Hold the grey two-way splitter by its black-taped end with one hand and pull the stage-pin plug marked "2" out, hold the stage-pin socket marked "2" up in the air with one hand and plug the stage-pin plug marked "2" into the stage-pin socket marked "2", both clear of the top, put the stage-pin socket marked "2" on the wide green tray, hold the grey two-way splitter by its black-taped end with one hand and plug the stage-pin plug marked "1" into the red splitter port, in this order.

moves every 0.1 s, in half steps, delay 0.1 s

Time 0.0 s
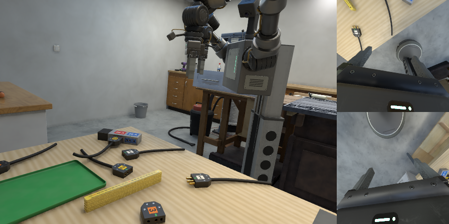C514 R544518572500600500499500400110e532433632 L520516466500600500500500600110e578431446

hold
B502500503
B508500511
B517500522
L498502498 B526501534
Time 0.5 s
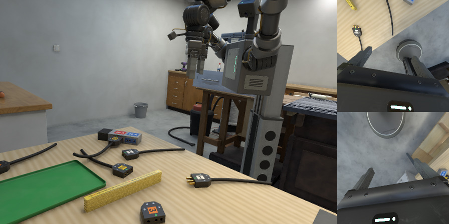C514 R543518571500600500501500400110e530433631 L521516464500600500498500600110e578431446

B534501545
B540502554
L498502496 B546503562
R502500498 B552503570
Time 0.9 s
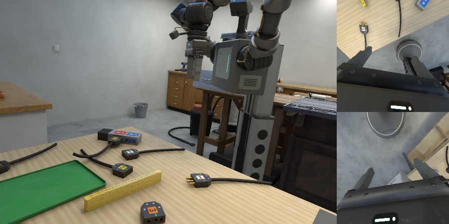C514 R529518559500600500515500401110e512433619 L522516450500600500485500599110e582431441

L502500498 B558504575
B560504579
B562505582
L502500498 B563505583
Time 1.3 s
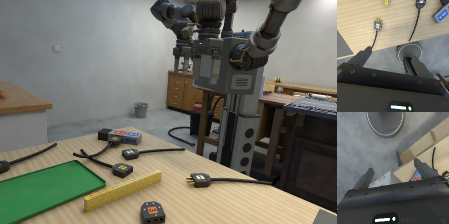C514 R512518537500600500536500407110e483433592 L529516429500600500464500593110e589431433

B562505582
B559505578
B557504575
B553504568
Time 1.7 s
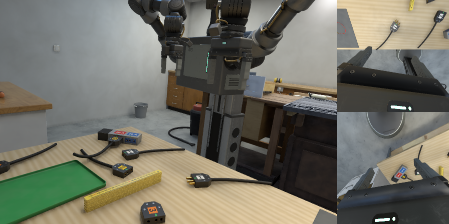C514 R500518509500600500557500418110e459433555 L542516408500600500443500582110e600431426

B548503561
B541503554
L502498504 B534502545
R502498504 B527502535
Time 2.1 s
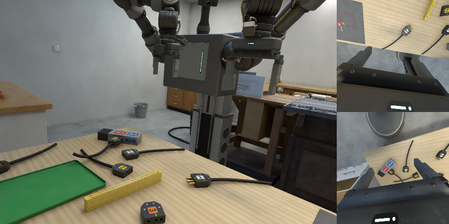C514 R495518486500600500571500429110e446433524 L554517395500600500429500571110e608431423

L500498504 B518501522
B509501511
L496496504
hold
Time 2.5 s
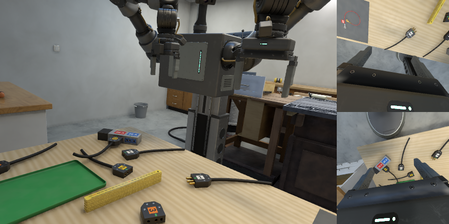C514 R494518479500600500574500433110e442433510 L557517391500600500426500567110e611431421

hold
R500500500 L502502500
hold
hold
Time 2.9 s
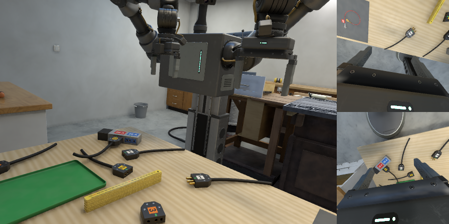C514 R494518480500600500574500433110e442433510 L558516391500600500425500567110e611431421

hold
hold
B500500500
L502500500
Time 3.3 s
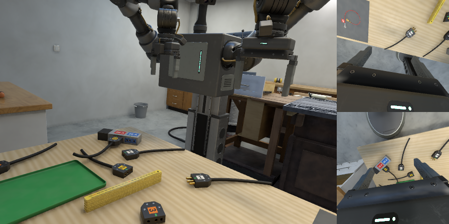C514 R494518480500600500574500433110e442433510 L558516391500600500425500567110e611431422

L504502502502504502500
L508504506506506506500
L510504510508510510500
L513506513509514512500
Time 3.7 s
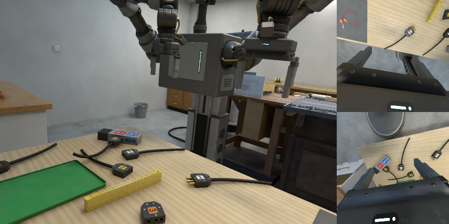C514 R494518479500600500574500433110e442433510 L559517392497600503427496569110e613432422

L515510517511518517500e546526506
L513512521513522521500e554534506
L511514526515526527500e560544505
L507516532517530531500e564556503
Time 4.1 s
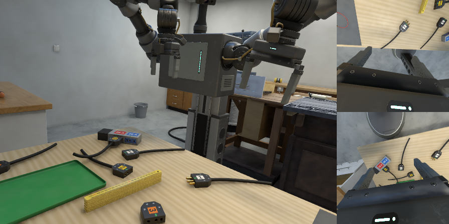C514 R494518480500600500574500433110e442433510 L562519396485598512439482577110e622438422

L502518536516534537500e566566503
L496520538514538541500e564576503
L488520540512540547500e562588501
L480522541510542550500e554602496
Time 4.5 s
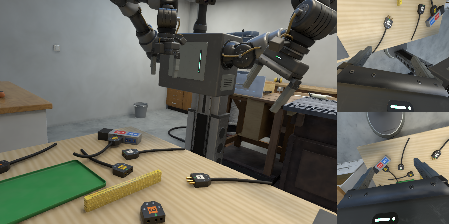C514 R495518480500600500574500433110e442433510 L562523403465589528468460586110e636451423

L472522539508540552500e542608492
L462526534506536554500
L451530530506532552500
L441534527506528548500e493626472
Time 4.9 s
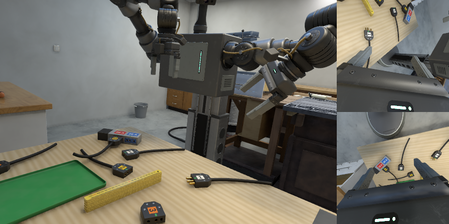C514 R495518480500600500574500433110e442433510 L555528411444570545510452587110e645473422

L431536525504524544500e479624469
L417534522504520538500e458620464
L405532526503522532500e436602457
L396528534501524528500e420588453
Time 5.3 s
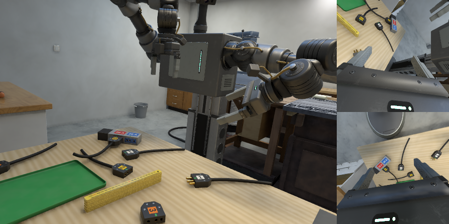C514 R495518479500600500574500433110e442433510 L540535416435549558538456581110e641498415

L388522543497528528500e404574450
L384516553493532526500e390558449
L383508561491536524500e376538449
L387504567487538519500e366518450
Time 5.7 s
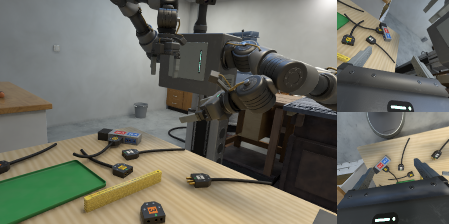C514 R494518479500600500574500433110e442433510 L517539425441539570563468571110e621514405

L391500573481540517500e358498456
L399498578475542513500e353480464
L409498578472542511500e355458472
L423500575470540509500e361444480
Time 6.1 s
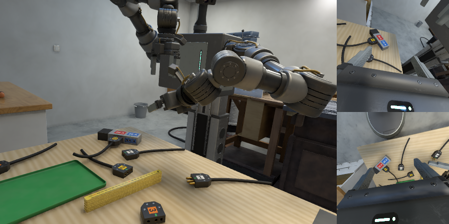C514 R494518479500600500574500433110e442433510 L496539440459544580584484552110e592515396

L433502569466540509500e368432492
L445506560464538506500e376422501
L454508550462538504500e381410511
L462510536460534502500e393410519
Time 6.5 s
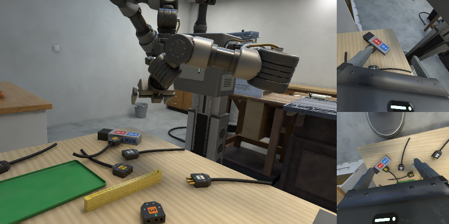C514 R494518479500600500574500433110e442433510 L482540454479561576596499528110e564502393

L469512525458532502500e405408526
L475512515460528500500e414408536
L478510503460526500500e424410541
L482508495462524500500e434418543
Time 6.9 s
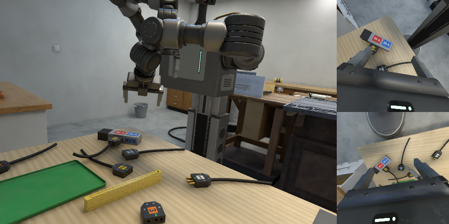C514 R494518480500600500574500433110e442433510 L476543458493580559600504506110e544483399

L487506487464520498500e444428544
L489504483466516499500e454434542
L491500480470516499500e462436542
L493498480474514499500e470448537
